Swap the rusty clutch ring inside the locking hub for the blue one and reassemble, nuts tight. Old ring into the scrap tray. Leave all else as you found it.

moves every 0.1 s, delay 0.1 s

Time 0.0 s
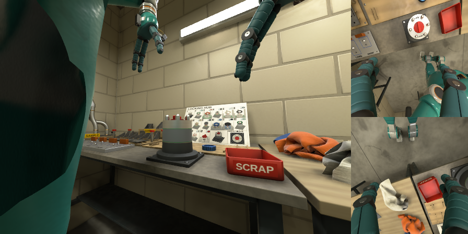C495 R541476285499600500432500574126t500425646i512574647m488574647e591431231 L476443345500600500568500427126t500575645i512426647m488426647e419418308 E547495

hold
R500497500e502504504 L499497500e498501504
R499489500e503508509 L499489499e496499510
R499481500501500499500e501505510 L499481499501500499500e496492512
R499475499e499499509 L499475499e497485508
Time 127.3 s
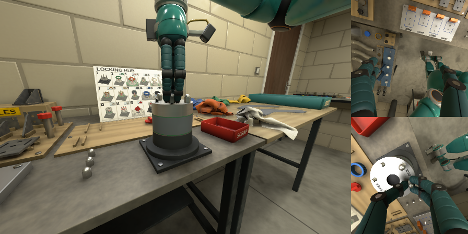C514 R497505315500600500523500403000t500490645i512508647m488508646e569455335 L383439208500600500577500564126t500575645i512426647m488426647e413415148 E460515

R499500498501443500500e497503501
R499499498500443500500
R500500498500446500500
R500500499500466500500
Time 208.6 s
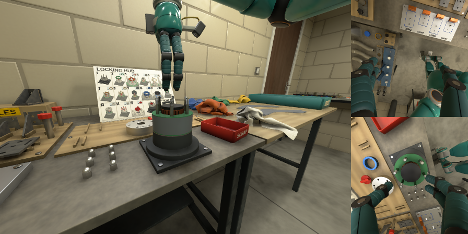C514 R496499324500600500520500402067t500457646i512541647m488540647e568452334 L383439208500600500577500564126t500575645i512426647m488426647e413415148 E460515

R500501500
Rt500492501
hold
R500502500
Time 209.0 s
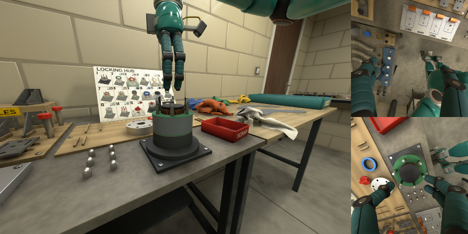C514 R496498324500600500520500402064t500459646i512540647m488540647e569451334 L383439208500600500577500564126t500575645i512426647m488426647e413415148 E460515

R499509500
R498517501
R499521501
R499520500
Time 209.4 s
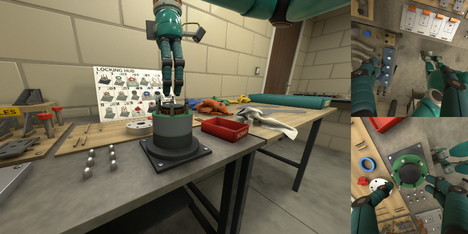C514 R495502324500600500520500402066t500457645i512541647m488541647e568453335 L383439208500600500577500564126t500575645i512426647m488426647e413415148 E460515

R499517500
R500514500t500504500i500496500m500496500
R500508500t500505500i500495500m500495500
Rt500505500i500495500m500495500
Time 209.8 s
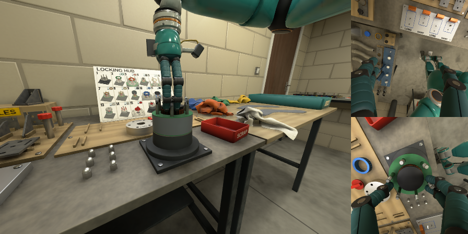C514 R495510324500600500520500402066t500458645i512541647m488541647e569456335 L383439208500600500577500564126t500575645i512426647m488426647e413415148 E460515

Rt500505500i500495500m500495500
Rt500505500i500495500m500495500
Rt500505500i500495500m500495500
R500500500t500505500i500501500m500495500
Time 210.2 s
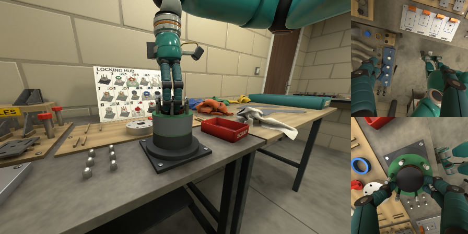C514 R495511324500600500520500402054t500464646i512536647m488535647e569456335 L383439208500600500577500564126t500575645i512426647m488426647e413415148 E460515

Rt500499500i500501500m500495500
Rt500499500m500495500
Rm500495500
Rt500505499i500498499m500499499
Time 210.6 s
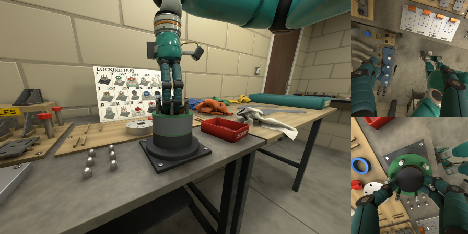C514 R495511324500600500520500402051t500465646i512537647m488529647e569456335 L383439208500600500577500564126t500575645i512426647m488426647e413415148 E460515

Rt500510498i500494499m500495498
Rt500515497i500490498m500491497
Ri500489498m500489497
R500498500t500513497i500488498m500489498
R500490500
R498480500
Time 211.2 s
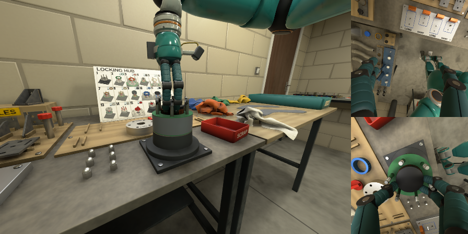C514 R495511324500600500520500402047t500468645i512535646m488528646e569456335 L383439208500600500577500564126t500575645i512426647m488426647e413415148 E460515

R491470502
R480467505
R467479507
R456494509
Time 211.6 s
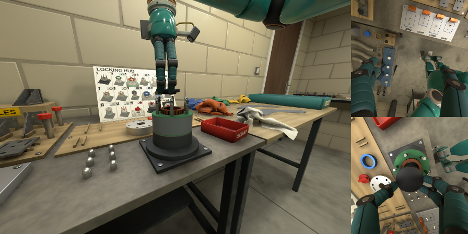C514 R491499325500600500520500402046t500468645i512535646m488528646e564453336 L383439208500600500577500564126t500575645i512426647m488426647e413415148 E460515

R452504511e453504503
R453511511e456505500
R460523509e464511499
R466533507
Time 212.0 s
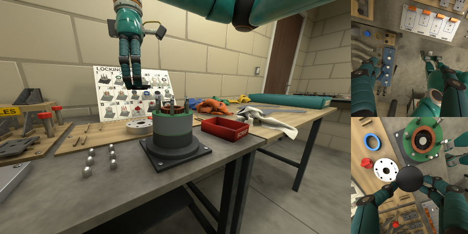C514 R471499330501600499520499402046t500468645i512535646m488528646e544454337 L383439208500600500577500564126t500575645i512426647m488426647e413415148 E460515

R469540507
R470540507
R470540507
R472539506
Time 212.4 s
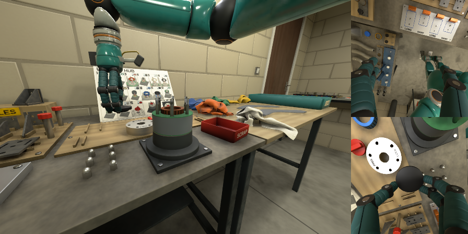C514 R457516333501600500520499402046t500468645i512535646m488528646e531463336 L383439208500600500577500564126t500575645i512426647m488426647e413415148 E460515

R480534504
R489528502
R496523501
R499519501500500501500e500506500
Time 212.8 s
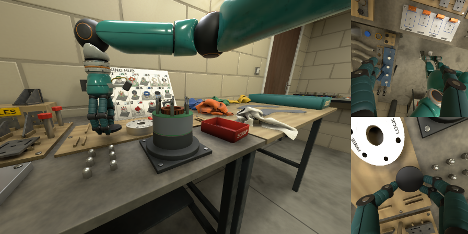C514 R448531335501600500520500402046t500468645i512535646m488528646e522471333 L383439208500600500577500564126t500575645i512426647m488426647e413415148 E460515

R500511500
hold
hold
hold
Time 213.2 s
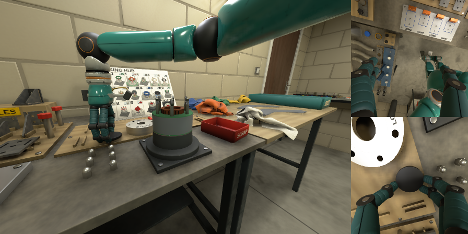C514 R448536336500600500520500402046t500468645i512535646m488528646e522473333 L383439208500600500577500564126t500575645i512426647m488426647e413415148 E460515

R500500500t500510498i500492499m500493499
Rt500503500i500497500m500498500
Rt500499500i500501500m500501500
Rt500498500i500502500m500502500
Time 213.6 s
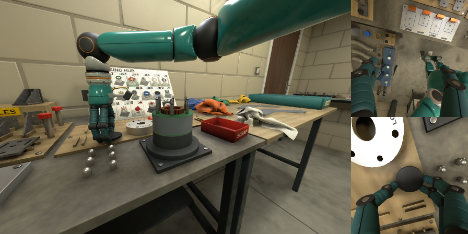C514 R448536336500600500520500402048t500467645i512536646m488529647e522473333 L383439208500600500577500564126t500575645i512426647m488426647e413415148 E460515

Rt500497500i500503500m500503500
Rt500496500i500504500m500504500
Rt500492500i500507500m500511500
Rt500494500i500504500
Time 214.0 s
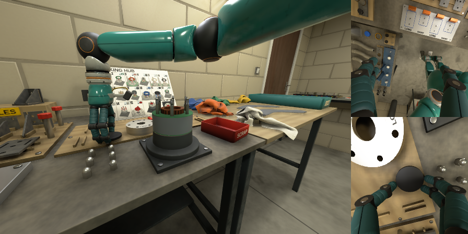C514 R448536336500600500520500402055t500463645i512539646m488532647e522473333 L383439208500600500577500564126t500575645i512426647m488426647e413415148 E460515

Ri500501500
hold
R500497500t500498500m500502500
R502483499
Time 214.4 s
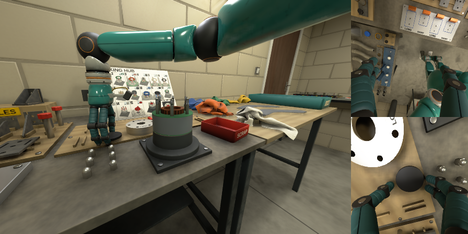C514 R448536336500600500520500402065t500459645i512542647m488541647e522473333 L383439208500600500577500564126t500575645i512426647m488426647e413415148 E460515

R506468499t500499500
R516460497
R526459494
R531460494
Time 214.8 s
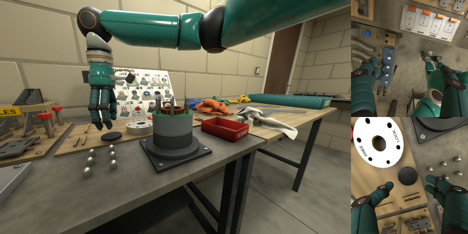C514 R452522334500600500520500402067t500457645i512542647m488541647e525467335 L383439208500600500577500564126t500575645i512426647m488426647e413415148 E460515

R531460493e527476504
R531460493
R533462493
R539474491500500499500
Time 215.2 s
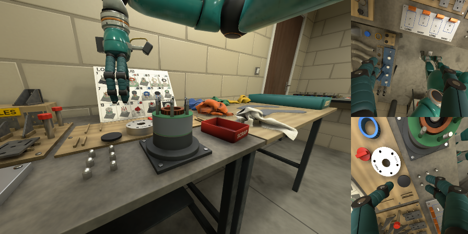C514 R466504331499600500520500402067t500457645i512542647m488541647e538458337 L383439208500600500577500564126t500575645i512426647m488426647e413415148 E460515

R544484490
R548493490
R547499490
R537504492
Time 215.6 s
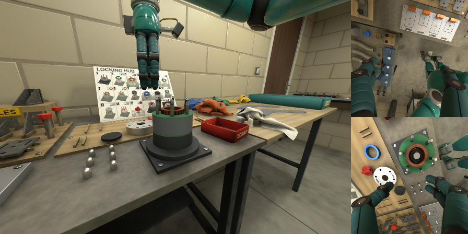C514 R486498327499600501520501402067t500457645i512542647m488541647e556453337 L383439208500600500577500564126t500575645i512426647m488426647e413415148 E460515

R525505494
R512504497
R503502499
R500500500
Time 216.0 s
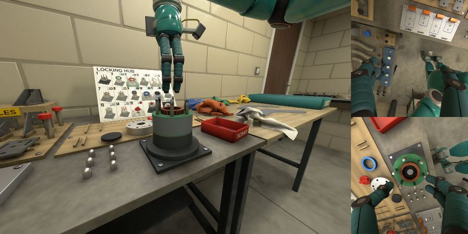C514 R495500324500600500520500402067t500457645i512542647m488541647e568453335 L383439208500600500577500564126t500575645i512426647m488426647e413415148 E460515

hold
R500501500
R500510500
R500519500e503502500
R500522500e502503500
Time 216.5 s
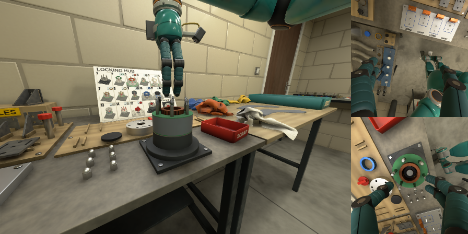C514 R495503324500600500520500402067t500457645i512542647m488541647e568453335 L383439208500600500577500564126t500575645i512426647m488426647e413415148 E460515

R500520500e501507501
R500518499
R500515500t500504500i500496500m500496500
R500508500t500505500i500495500m500495500
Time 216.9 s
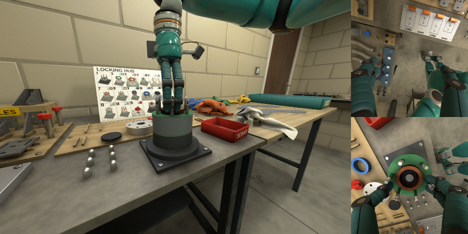C514 R495511324500600500520500402067t500457645i512541647m488541647e569456335 L383439208500600500577500564126t500575645i512426647m488426647e413415148 E460515

Rt500505500i500495500m500495500
Rt500505500i500495500m500495500
R500500500500501500500t500505500i500495500m500495500
Rt500505500i500495500m500495500
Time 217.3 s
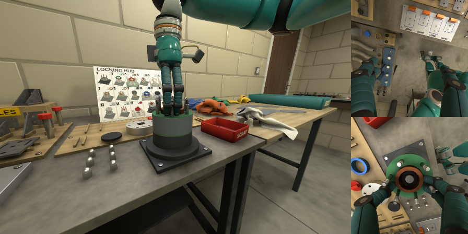C514 R495512324500600500520500402056t500463646i512536647m488536647e569457335 L383439208500600500577500564126t500575645i512426647m488426647e413415148 E460515

Rt500499500i500499500m500495500
Rt500499500i500501500m500495500
Rm500495500
Rm500495500
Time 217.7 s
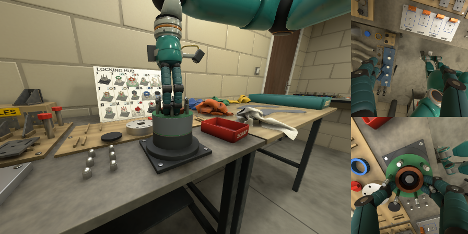C514 R495512324500600500519500402053t500463646i512536647m488531647e569457335 L383439208500600500577500564126t500575645i512426647m488426647e413415148 E460515

Rm500495500
Rt500505499i500496499m500496499
Rt500514497i500490498m500491497
Rt500522495i500484497m500485496
R500499500t500523494i500483497m500484495
R500490500t500523494i500482497m500482495
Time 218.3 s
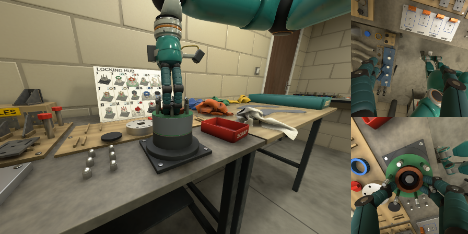C514 R495512324500600500519500402049t500465645i512535646m488528646e569457335 L383439208500600500577500564126t500575645i512426647m488426647e413415148 E460515

R500479500
R501468501
R505461503
R520469512
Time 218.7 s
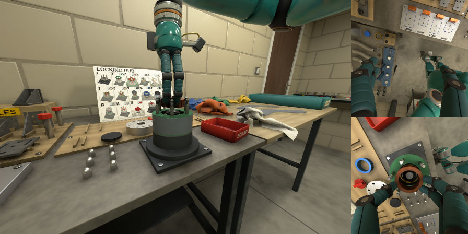C514 R496504324500600500519500402048t500466645i512534646m488528646e569454335 L383439208500600500577500564126t500575645i512426647m488426647e413415148 E460515

R537484521
R546496526
R547503527
R542516525
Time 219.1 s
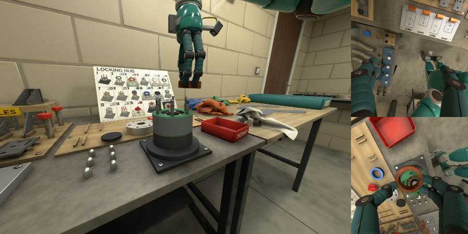C514 R509496332500600500519500402048t500466645i512534646m488528646e583450329 L383439208500600500577500564126t500575645i512426647m488426647e413415148 E460515

R537528522500499499500
R535535521
R533537520500499500500
R531535518
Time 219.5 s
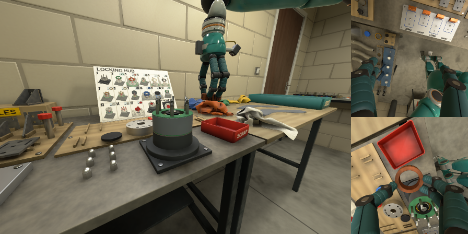C514 R527507342500600500520499402048t500466645i512534646m488528646e598448319 L383439208500600500577500564126t500575645i512426647m488426647e413415148 E460515

R527531516
R520523512
R513514507
R507506503
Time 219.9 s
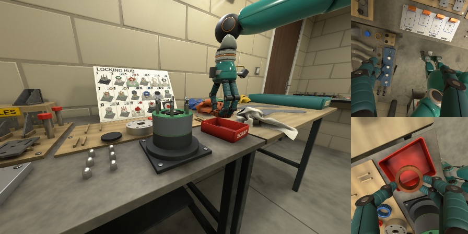C514 R539520349500600500521500402048t500466645i512534646m488528646e603447314 L383439208500600500577500564126t500575645i512426647m488426647e413415148 E460515

R502502501500499500500
hold
hold
R502509499
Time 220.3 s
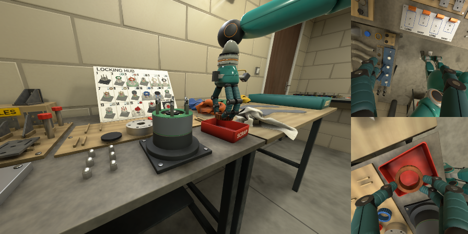C514 R541522350500600500522500402048t500466645i512534646m488528646e603446314 L383439208500600500577500564126t500575645i512426647m488426647e413415148 E460515

R504520500
R504522500500499500500
R502520500
R500518500
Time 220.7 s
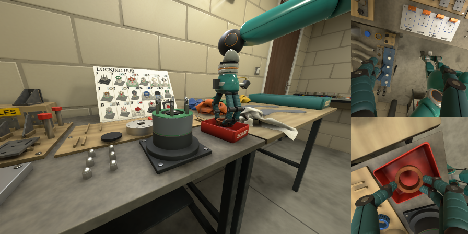C514 R542529350500600499522500403048t500466645i512534646m488528646e603447315 L383439208500600500577500564126t500575645i512426647m488426647e413415148 E460515

R500515500
R500508500
hold
R500500499
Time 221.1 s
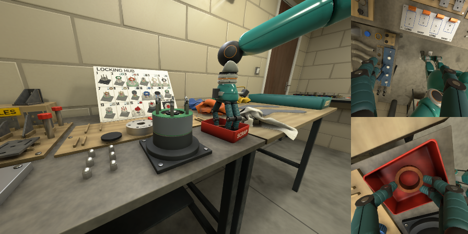C514 R542535350500600500523500403048t500466645i512534646m488528646e602449316 L383439208500600500577500564126t500575645i512426647m488426647e413415148 E460515

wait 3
R500501500t500511498i500491499m500491499
Rt500499500i500499500m500499500
Rt500498500i500501500m500501500
Rt500498500i500503500m500503500
Rt500497500i500504500m500504500
Rt500496500i500505500m500509500
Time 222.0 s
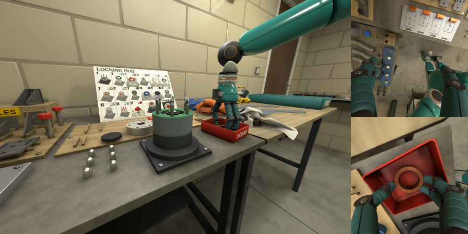C514 R542535350500600500523500403052t500463645i512536647m488530647e602449316 L383439208500600500577500564126t500575645i512426647m488426647e413415148 E460515

Ri500503500
Rt500499500i500501500
hold
hold
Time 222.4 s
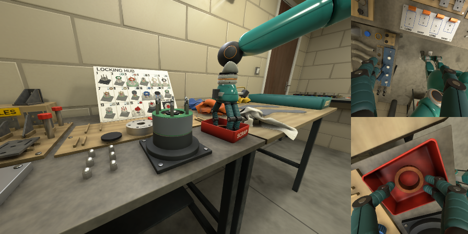C514 R542536350500600500523500403062t500460645i512539647m488538647e602449316 L383439208500600500577500564126t500575645i512426647m488426647e413415148 E460515

R500492500m500501500
R500479500
R498470502t500496500i500503500m500504500
R494468504
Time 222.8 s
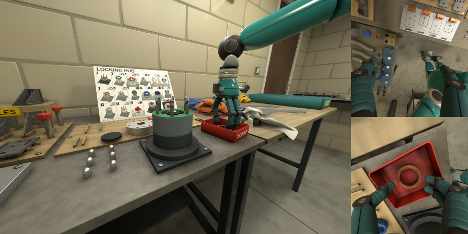C514 R542530350500600500523500403062t500460645i512539647m488539647e603448315 L383439208500600500577500564126t500575645i512426647m488426647e413415148 E460515

R483474511500501500500t500497500
R466485522e476515525
R455494529500501500500e463521534
R451498530e457521533
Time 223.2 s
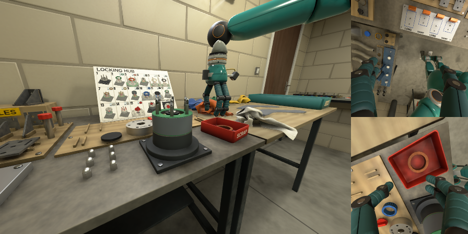C514 R531520357500600500522500402068t500457645i512542647m488542647e598450320 L383439208500600500577500564126t500575645i512426647m488426647e413415148 E460515

R451501525501502500500e454520529
R448503518e453517524
R448504511
R449506504500500500500
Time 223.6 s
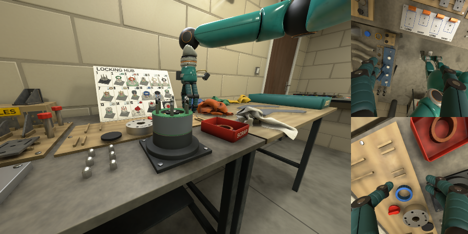C514 R509521367500600500520500402068t500457645i512542647m488542647e578459333 L383439208500600500577500564126t500575645i512426647m488426647e413415148 E460515

R457507500
R469504500
R483502500
R493501500
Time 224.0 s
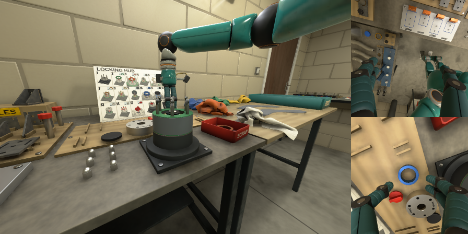C514 R493523368500600499520499402068t500457645i512542647m488542647e561464337 L383439208500600500577500564126t500575645i512426647m488426647e413415148 E460515

hold
hold
hold
R501513502
R500525503
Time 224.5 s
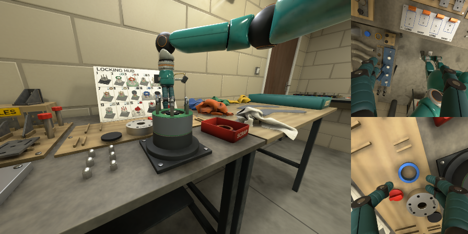C514 R492524368500600500520500402068t500457645i512542647m488542647e560464338 L383439208500600500577500564126t500575645i512426647m488426647e413415148 E460515

R500528502
R500522500t500504500i500496500m500496500
R500512499t500505500i500495500m500495500
Rt500505500i500495500m500495500
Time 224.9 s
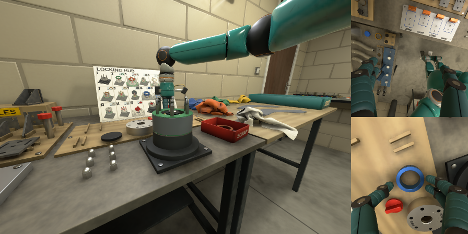C514 R492534368500600500520500402065t500458645i512541647m488541647e559469338 L383439208500600500577500564126t500575645i512426647m488426647e413415148 E460515

R500500500t500505500i500495500m500495500
Rt500505500i500495500m500495500
Rt500505500i500495500m500495500
Rt500501500i500501500m500495500
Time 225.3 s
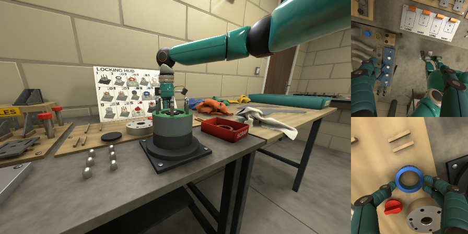C514 R492535368500600500520500402055t500464645i512536647m488535647e559469338 L383439208500600500577500564126t500575645i512426647m488426647e413415148 E460515

Rt500499500i500501500m500495500
Rm500495500
Rm500495500
Rm500495500
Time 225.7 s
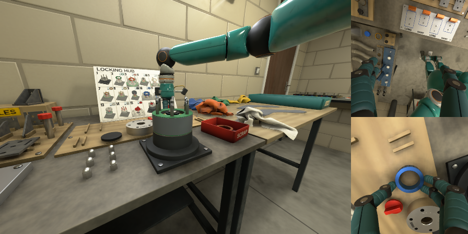C514 R492535368500600500520500402053t500463645i512537647m488530647e559469338 L383439208500600500577500564126t500575645i512426647m488426647e413415148 E460515

Rt500508499i500494499m500495499
Rt500517497i500487498m500489497
Rt500524494i500483497m500485495
R500498500t500521494i500484497m500485495
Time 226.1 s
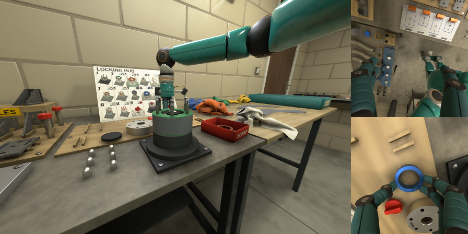C514 R492535368500600500520500402047t500467645i512535646m488527646e559469338 L383439208500600500577500564126t500575645i512426647m488426647e413415148 E460515

R500484499t500522493i500481496m500483495e500489500
R500468496t500521494i500480496
R501460487t500518495i500477495m500491499
R503459478t500513497i500486497m500492499
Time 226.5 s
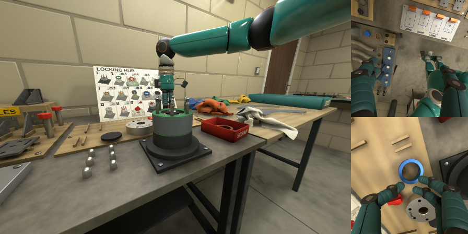C514 R492525367500600500520500402015t500485640i512521644m488512642e560465338 L383439208500600500577500564126t500575645i512426647m488426647e413415148 E460515

R503459474t500509498i500491499m500492499
R502468479t500492506i500505504m500505504
R501485490t500492507i500504505m500505505
R500497498t500494506i500503504m500504504
